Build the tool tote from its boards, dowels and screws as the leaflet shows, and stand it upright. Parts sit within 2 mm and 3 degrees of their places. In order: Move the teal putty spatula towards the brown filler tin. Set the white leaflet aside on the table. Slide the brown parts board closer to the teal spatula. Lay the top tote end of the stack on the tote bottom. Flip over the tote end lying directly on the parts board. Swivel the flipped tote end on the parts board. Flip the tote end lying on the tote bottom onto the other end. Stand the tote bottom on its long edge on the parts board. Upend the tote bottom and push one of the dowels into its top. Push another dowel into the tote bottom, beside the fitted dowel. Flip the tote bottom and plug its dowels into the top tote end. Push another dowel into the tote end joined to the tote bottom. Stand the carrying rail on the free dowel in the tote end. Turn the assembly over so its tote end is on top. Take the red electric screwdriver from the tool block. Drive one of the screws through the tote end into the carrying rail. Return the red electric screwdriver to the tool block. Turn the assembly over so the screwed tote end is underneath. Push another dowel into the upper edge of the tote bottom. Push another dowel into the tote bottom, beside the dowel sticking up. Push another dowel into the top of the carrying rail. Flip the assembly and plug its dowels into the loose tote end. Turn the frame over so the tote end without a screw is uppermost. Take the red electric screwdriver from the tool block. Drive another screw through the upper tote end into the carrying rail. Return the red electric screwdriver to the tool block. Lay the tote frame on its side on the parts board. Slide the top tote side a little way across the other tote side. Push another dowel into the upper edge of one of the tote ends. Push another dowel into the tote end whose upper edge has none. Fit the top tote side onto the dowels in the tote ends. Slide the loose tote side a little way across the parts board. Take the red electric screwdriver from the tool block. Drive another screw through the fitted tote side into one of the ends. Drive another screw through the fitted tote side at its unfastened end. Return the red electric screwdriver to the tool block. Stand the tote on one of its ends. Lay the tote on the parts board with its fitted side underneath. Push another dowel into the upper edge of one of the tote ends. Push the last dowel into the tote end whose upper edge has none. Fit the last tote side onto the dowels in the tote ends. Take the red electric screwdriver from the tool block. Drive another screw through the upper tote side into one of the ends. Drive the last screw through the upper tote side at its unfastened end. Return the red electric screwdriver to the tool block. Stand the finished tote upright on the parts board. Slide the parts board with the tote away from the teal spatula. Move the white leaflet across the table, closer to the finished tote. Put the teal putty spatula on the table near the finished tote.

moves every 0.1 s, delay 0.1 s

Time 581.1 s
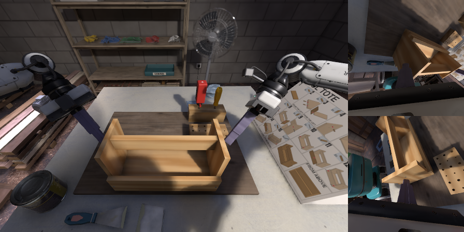C543 R544589313446577464536559572000e620529274 L442589314553576464577474558000e378538269 E500543

R524512518511497495500 L480509513503491503500e494497491
R526519527516495492500 L480514521504485505500
R528525535521493490500 L479518529506480506500
R528527540524492489500e501497498 L478522534508477507500
R529527541526491488500 L478523536509475508500
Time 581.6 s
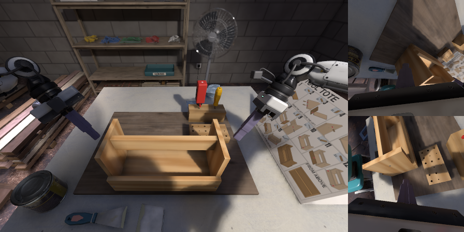C543 R558598325458589482535534587000e621529272 L431595324554582482564474572000e374538264 E500543

R529526543526491488500 L478523537509474508500
R528526543526492488500 L477523537509474508500
R528526543526492488500 L477523537510474508500
R526523541525492488500 L476522536510474508500
R525521537524493489500 L475522535509475508500
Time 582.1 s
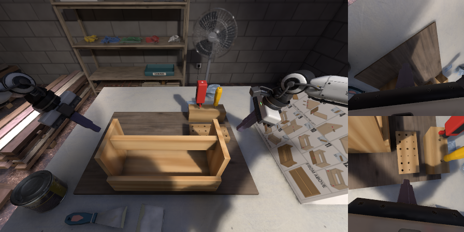C543 R574612349479595522521483596000e623531270 L418608344541589520528467590000e372539259 E500543

R518515528518495492500 L476521534509476507500e502500504
R510510518511497495500 L478519531508477507500
R504505509506498498500 L484513523506483505500
L491508514504490503500
L495503507502495502500
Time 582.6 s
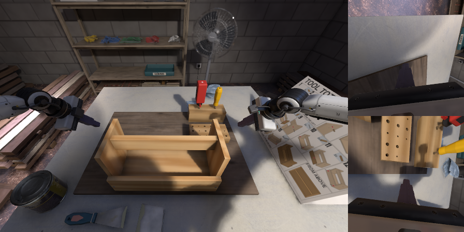C543 R582619362488588546508455589000e624535269 L406619360516588544495456590000e373540261 E500543

L499501502501498501500
hold
hold
hold
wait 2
R499505500 L499506500
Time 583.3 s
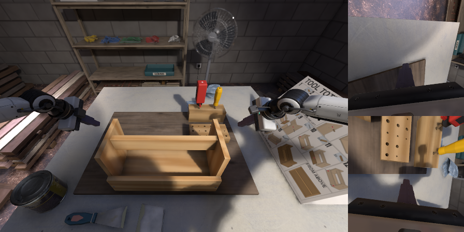C543 R582619362487588547508454589000e625535269 L405619362512588547491454588000e373541262 E500543

R498512500 L500512500
R497520500 L502519500
R497523500e494505508 L503523500
R496520500 L503520500
R496512500 L504512500
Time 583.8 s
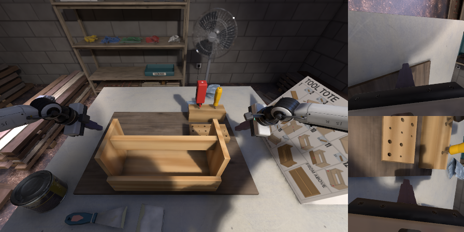C543 R581628362488588546508454589000e623537271 L406629362512588546491454589000e375543264 E500543

R495506499 L506505499
R494502500 L507501500
R492500500 L507500500
R490499500 L511500500
R486499500 L515499500
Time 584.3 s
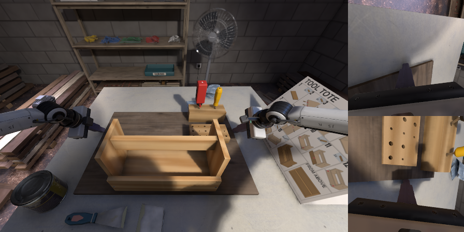C543 R579631362489588546509454589000e621539273 L408631362511588547491454588000e376545265 E500543

R483498501 L518499501
R481498500 L520499501
R480498500 L521499501
L522499501
hold
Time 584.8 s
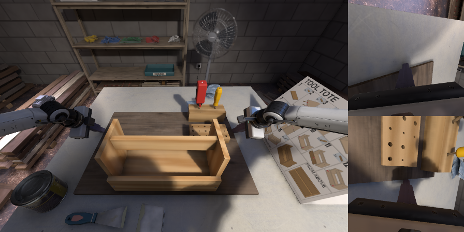C543 R579631362492588546509454588000e620538274 L407631362507588547490454588000e376544266 E500543

hold
hold
hold
R478498501 L523499501
R477498501 L524499501
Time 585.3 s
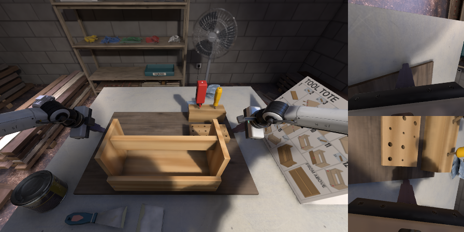C543 R579631362493588546509454588000e620538274 L408631362507588547490454588000e376544266 E500543

R475498501 L526499501
R473498501 L529499501
R471497501 L530497501
R471496501 L531496501
R470494501 L531494501
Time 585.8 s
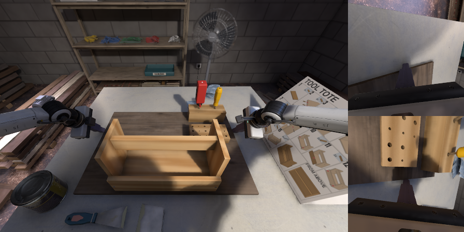C543 R579631362495589546510454589000e620538275 L408631362505588547490454588000e376544266 E500543

R470492501 L531492501
R470490501 L531490501
R470488501 L531488501
R470487501 L531487501
R470486501 L531487501
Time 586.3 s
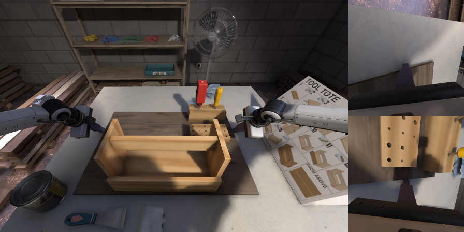C543 R579631361496589545509455589000e620538274 L408630361504589545490455589000e376544266 E500543

hold
L531488502
hold
hold
hold
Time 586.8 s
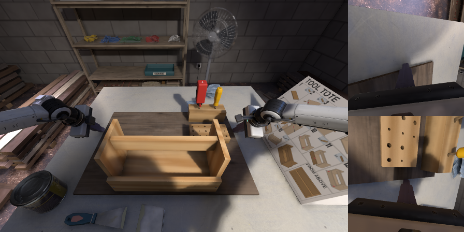C543 R579630361496589545509456589000e620537274 L407630361504589545490455589000e376543266 E500543

hold
hold
R472488501 L529491502
R474489501 L527492502
R477491501 L524494502
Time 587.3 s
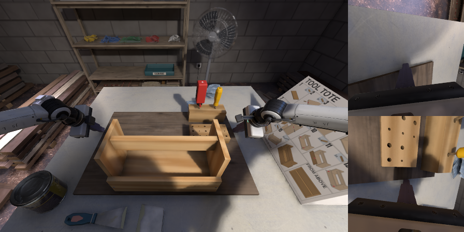C543 R579630361496589545509455589000e620538274 L407630361505589545490455589000e376544266 E500543

R482493501 L520496502
R486495501502496507500 L515498502
R491497501 L510499502
R497498501 L504499502
R504496500 L498497502
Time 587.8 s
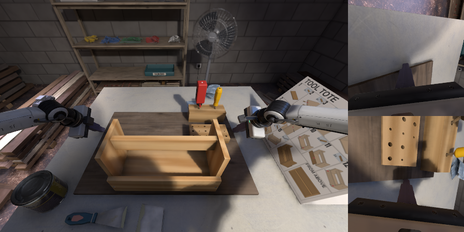C543 R579630362491588546509454589000e621538274 L407630362509588546491454588000e376544265 E500543

R508487500 L494488500
R509477500 L491478499
R503472500499503503500e505488493 L495472501499497498500e497496496
R500473501498507505540 L499473502498493495540e498490498
R496481503497513509540 L504482502497487492540e500488501
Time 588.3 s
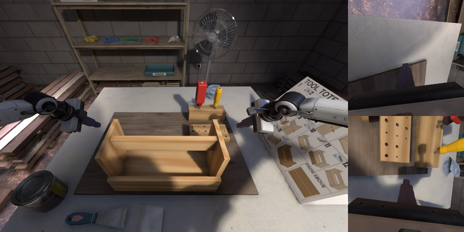C543 R582620362487588546513455588000e624536269 L405621363512588546487455588000e374543262 E500543

R492490503496519512540 L508488503495482489540
R490493505496522514540 L511494504494479486540
R489496505495523515540 L511495505494477485540
R488496505495523516540 L511496505494476485540
R488496504496523516540 L511496505494476486540
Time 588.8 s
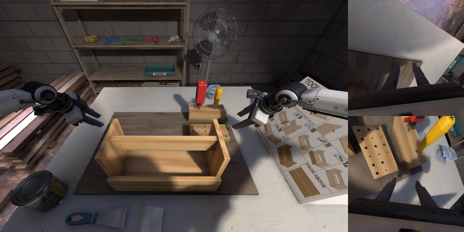C543 R577615364483588545555471578078e623535271 L410615365517589543446472579055e375540265 E500543

R489496505496523515540e496498505 L511497504494476486540
R489496505495523515521 L512496505494477485540
R489495505495524516500 L511495505494477485523
R489496505496524516500 L511496505494476485500e503497504
R489496505496523515500 L512496505494476486500
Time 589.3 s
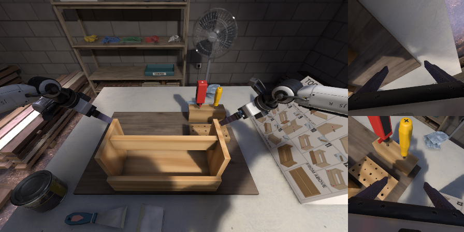C543 R571612367477586546589499546128e621534273 L416613367523588542412500547128e378540268 E500543

R489496505495523515500 L511495505495477486500
R489496505495522515500 L511496505495478486500
R490496504496520514500 L510497504495479487500
R493497504498515510500 L508497504496485490500
R496498502499510506500 L505498502498491494500
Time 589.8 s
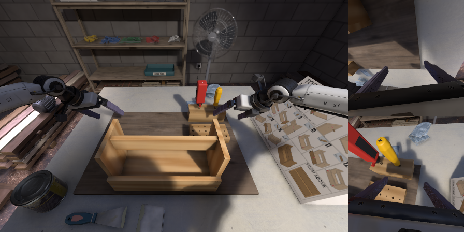C543 R565610370474583549596527506128e620535274 L422611370527586543404527506128e379540270 E500543

R498499501499505503500 L502499501499495497500
hold
hold
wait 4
R500505500 L500505500
R500511500 L500511500
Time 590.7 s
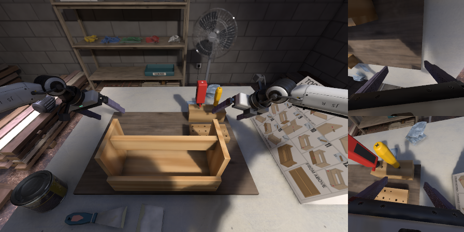C543 R564610370474582550595531500128e620535275 L423610370528585544405531500128e379540271 E500543

R499519500 L500519500
R498524500e496506505 L500525500
R498524500 L501525500
R498521500 L502521500
R498515500 L503514500
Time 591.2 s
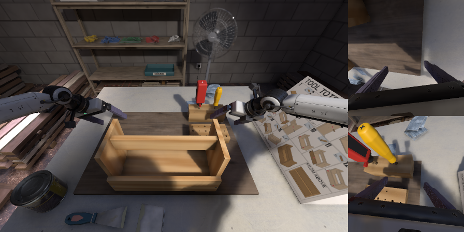C543 R563620370474583550595531500128e618538276 L423621370528585544405531500128e381544272 E500543

R496509500 L504508500
R494503500 L505504500
R494501500 L507502500
R493500500 L509500500
R491500500 L511500499
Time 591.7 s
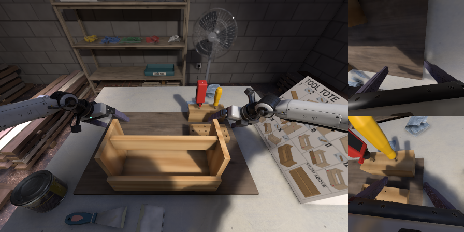C543 R561625370474583550595531500128e617540278 L425625370528585544405531500128e382546273 E500543

R487500499500499501500 L514499499500501499500
R483499499 L518498499
R481497499 L520497499
R480495499 L521495499
R480492499 L521492499e503496504
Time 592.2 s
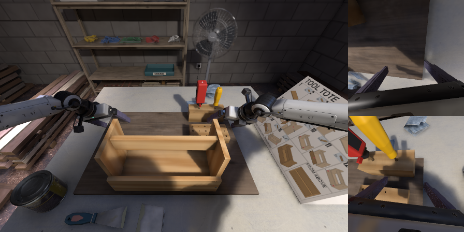C543 R561625370478584550596526498128e615540279 L426626370524586544404527499128e382545274 E500543

R480490498 L521489499
R480487498 L521487499
R480485498 L521484499
R480484499 L521484499
R480485499 L521485500
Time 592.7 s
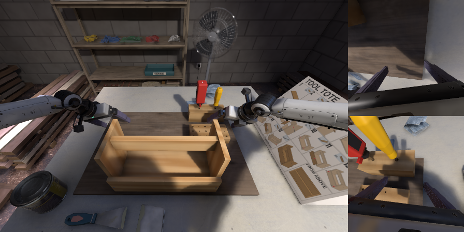C543 R561625369479584549597526498128e615539279 L426625370523587543403526499128e383544274 E500543

hold
L521488500
hold
hold
hold
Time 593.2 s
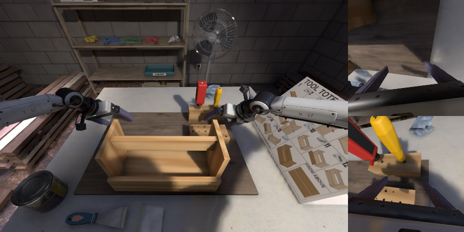C543 R556622370474583550595530500128e615539280 L431622370527586544405530500128e383544275 E500543

R500499500 L500499500500500500500
hold
hold
R500493500 L500493500
R500486500 L500486500
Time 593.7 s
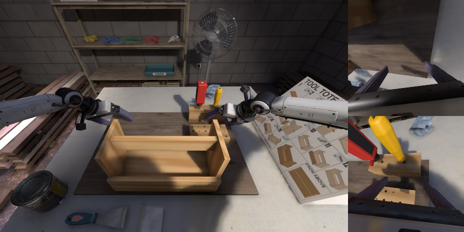C543 R556622370473582550595531500128e615539280 L431622370528585544405531500128e383544275 E500543

R501478499500499499500 L499478499500501501500
R502474497501496498500 L498474497500503502500
R505480492502491494500 L494480493502509505500
R510491487503485490460 L490491487503516508460
R514500483504480487460 L486500483503521511460
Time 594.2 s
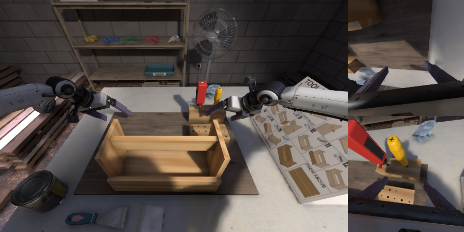C543 R557611368474583550596526507128e618535277 L430611369527586543404527507128e381540272 E500543

R516505480504477485460e511494486 L485504480504524513460
R516507479505475483500 L484507479504526513500
R516507480505475483460 L483508479504526513460e490497486
R516507479504476484460 L483507479504526514460
R517507479504476484460 L483506480505526514460
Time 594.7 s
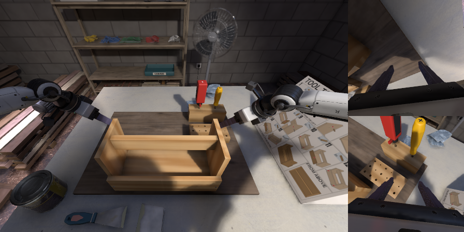C543 R566612358478586547587496549088e624532269 L421613358525589538414502551088e375538265 E500543

R517508479505476484460 L483507480504525514460
R516507480505475484460 L483507479504525514460
R516506480504475483460 L483507480504526514460
R517506480504476483460 L483508480504526513475
R516507481505477484475 L484507481504525513500
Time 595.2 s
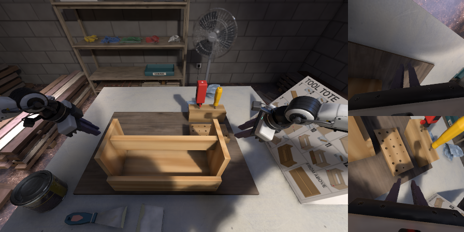C543 R575616346483587545549468581025e630533260 L412617347518592535451477584004e370539256 E500543

R515507482504478486500 L485506482504523512500
R511504487503484489500 L489504487503517509500
R507503492502490493500e503498492 L492503492502510506500
R503502496500495497500 L496502496500505503500
hold
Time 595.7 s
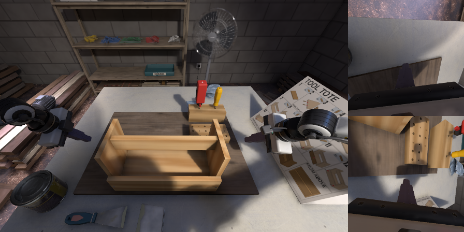C543 R582619338488587547510454588000e634534251 L405619338513592536490465593000e367539247 E500543

R500500500500500500500
hold
hold
hold
hold
R500506500 L501505500
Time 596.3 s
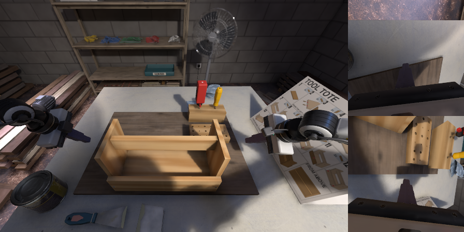C543 R582619338487588547509454588000e634534251 L405620338513593535492466594000e367539247 E500543

R499512500 L502512500
R498519500 L502520500
R496523500e497510509 L503523500501500500500
R496520500e498510508 L504520500
R496512500 L505512500
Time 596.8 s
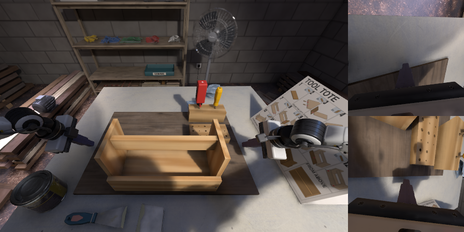C543 R581628338487588546509454589000e633536254 L406628338513593535492465593000e368541249 E500543

R495505500 L505505500
R493502500 L507502500
R490500500 L510500500
R487500500 L513500500
R482499500 L518499500
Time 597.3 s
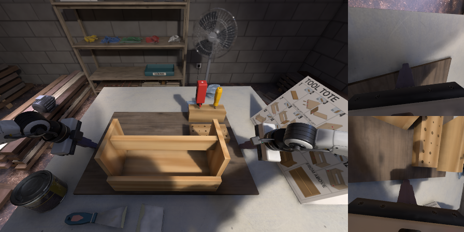C543 R579631338490588547509454588000e632538257 L408631338511593536491465593000e368542251 E500543

R477499500 L522499500e503497508
R475499500 L525499500
R473499500 L526499500
L527499500
hold
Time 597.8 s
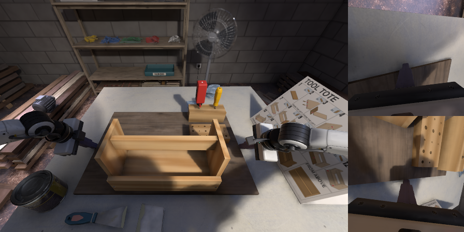C543 R579631338495588547510454588000e630538259 L408631338506593536490465593000e369541253 E500543

R473499500
hold
L526499500
R470499502 L524499502
R467499504 L521499504
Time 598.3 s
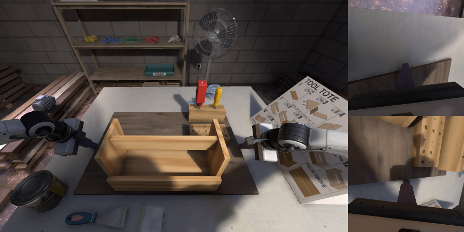C543 R579631338496588547510454588000e630538260 L408631338506593536490465593000e369541253 E500543

R462499508 L516499509
R456499513 L510499513
R453499515 L506499516
R453499514 L507499515
R454499513 L507499514
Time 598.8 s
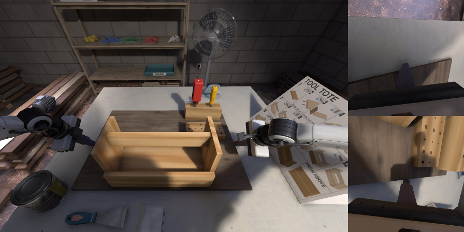C543 R574631343497589546510454588000e627538265 L402631342507593535491466593000e369541255 E500543

R453499513 L507499515
R454499513 L508499516
R455499514 L509499517
R457499516 L510499518
R458499518e484500518 L512499520
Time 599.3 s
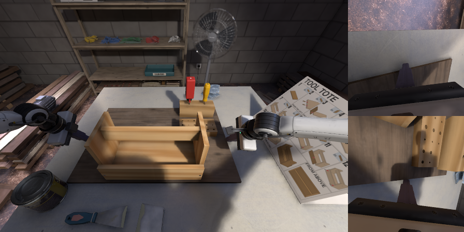C542 R566631349496589546510454588000e621539274 L395631349507593535491466593000e370542257 E500543

R460499520 L514499523
R462499522 L516499525
R464499523 L518499526
R465499523 L519499526
R465498524 L519499526
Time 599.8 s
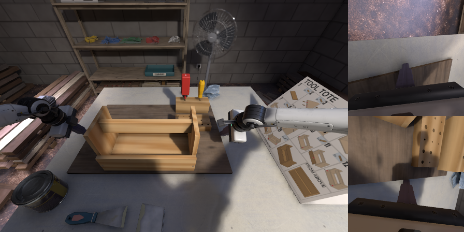C542 R561631359496589545510455589000e614539281 L390631358507594535491466594000e374543264 E500543

R465498524 L519499526
R465498525 L519499527
R464498527 L518499528
R464498525 L518499527
R465498523 L519499526
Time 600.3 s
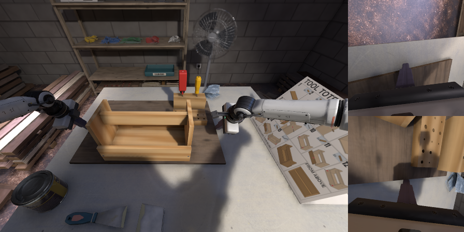C543 R558631369496589545509456589000e607540287 L386631369507593535491466594000e381546273 E500543

R465498522 L519499524
R466498521 L520499522
R467498516 L521499517
R469498512 L523499513
R470498509
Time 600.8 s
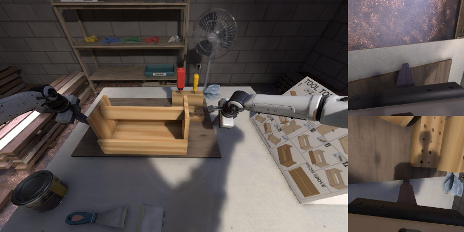C543 R555631376495589545509456589000e600541291 L384631376507593535491466594000e389549281 E500543

hold
hold
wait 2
R470498507 L524499508
L524499510
R471498509 L524499511
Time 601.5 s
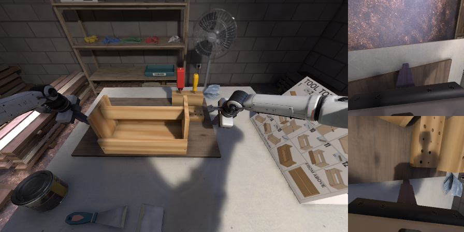C542 R555632377495589545509456589000e600542292 L384631377507593535491466594000e390549282 E500543

R471498511 L524500511
R472498511 L523500511
R474498508 L521500508
R480498506 L515501504
R487498505 L508500502
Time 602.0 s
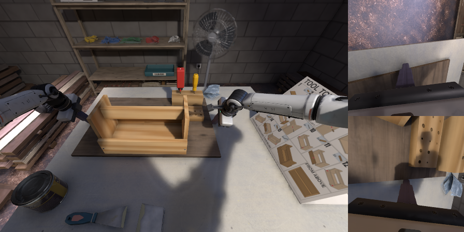C543 R555631378495589545509456589000e599542292 L384631379508593536491465593000e393550284 E500543

R494498503 L501500501
R500499500 L495501499
R503499498e508498495 L492500498
R505500499 L493500498
hold
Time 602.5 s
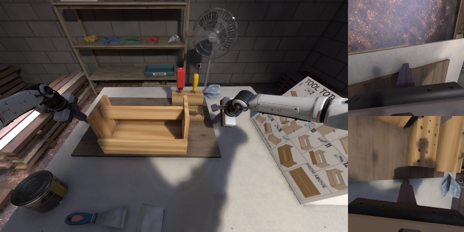C543 R556631378488588547509454588000e603542289 L382631378513593536492465593000e394551284 E500543

R501500500
hold
hold
R501493496 L498492498
R503485492 L497484494
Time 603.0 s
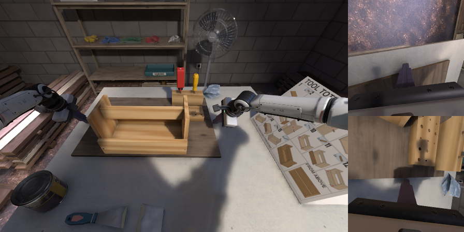C543 R557631378487588547509454588000e603542289 L381631378513592536492465593000e395552284 E500543

R505473486500501500500 L496473488
R507465481499501501500 L498466483
R514459479499504504500 L506470474500501500500
R521458479498508507540 L517480465500503499540
R528457479497511509540 L527490458501504498540
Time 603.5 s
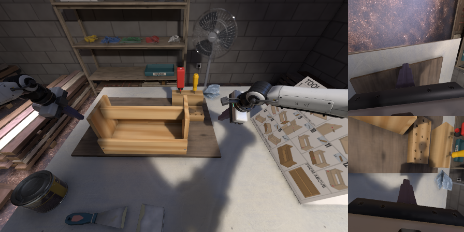C543 R561615370487587547513454588000e613534281 L381617370513592536492465593000e381542272 E500543

R533456480496513511540e527486466 L534496454501504498540e474491458
R535454480496514513540 L538499450501505498540e479493460
R536454480496515514531 L539499449501505498540
R536453479496515513500 L536501447499505498532
R537453479496515513500 L533502445497504498500
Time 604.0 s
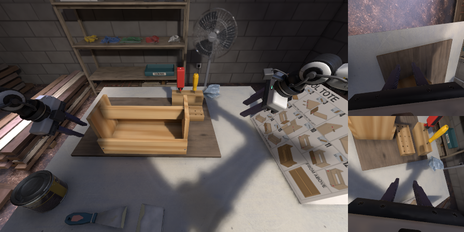C543 R578590359479586546543465583050e628528262 L399614345517591538498462592049e367538248 E500543

R537453479495514513500 L528504442494502498500
R537453480496514514500 L524505440492501498500
R537456480496515514500 L520506438490501498500
R539460479496516514500 L516507436488500498500
R541467478496517515500 L514509435487499498500
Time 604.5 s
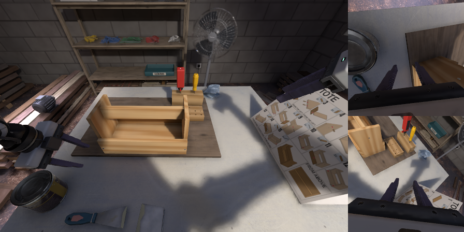C543 R599564348470583548571485569050e635529245 L414615313521594528500471596062e363538230 E500543

R544476478496518516500 L514509435486499498500
R547486477496520517500 L513508436486499498500e502500473
R550493477496521517500 L512507441487499498500e503501474
R552500476496521518500 L509505454490499499500e502500481
R553504476496522519500 L506503470493499500500e502499489
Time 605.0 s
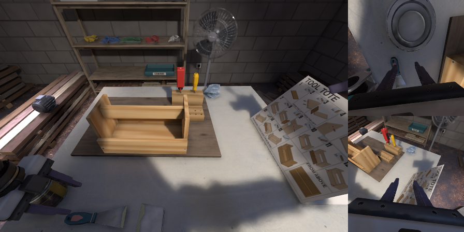C543 R624552335464576554591515539050e638534232 L422619278524597507497494600062e364538213 E500543

R552506477497522518500 L503502485496500500500e501499496
R549506478497520517500 Le500500500
R538505483497515513500
R525503489498510508500
R511502495499505504500
